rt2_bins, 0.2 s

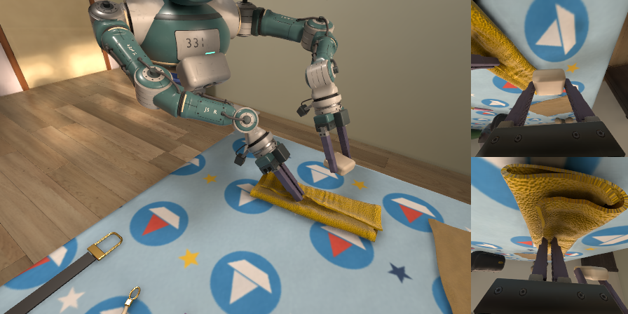R 493 106 30, 59 39 -71, -54 84 0, 6. L 490 236 84, 49 11 -87, -23 97 0, 59. Camera 816 -262 466, -71 40 -58, 47 88 3

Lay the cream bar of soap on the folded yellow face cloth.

0 127 129 141 128 128 128 241 128 128 128 128 128 128 88
